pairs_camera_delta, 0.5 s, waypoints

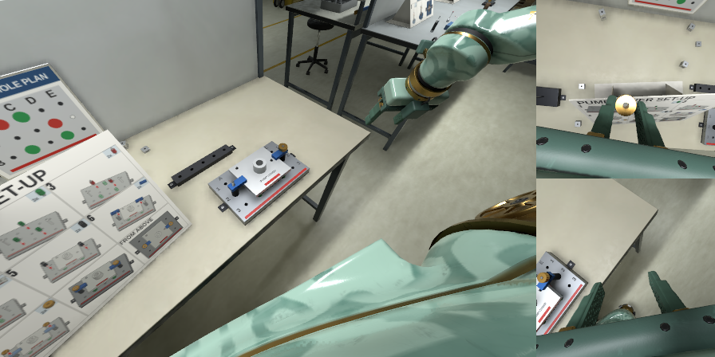R 290 -149 508, -3 23 97, 100 -3 4, 64. L -517 30 193, -21 35 91, 80 -48 37, 28. Base. Camera 1391, 0 -60 -80

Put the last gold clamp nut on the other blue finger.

R: position x=+0 y=+0 z=+0 rotation rx=+0.0 ry=-0.1 rz=+0.0 | L: position x=+157 y=-99 z=+77 rotation rx=+0.1 ry=+10.8 rz=+14.3 grip=-28 | base forward=+0 left=+0 turn_left=+0.0
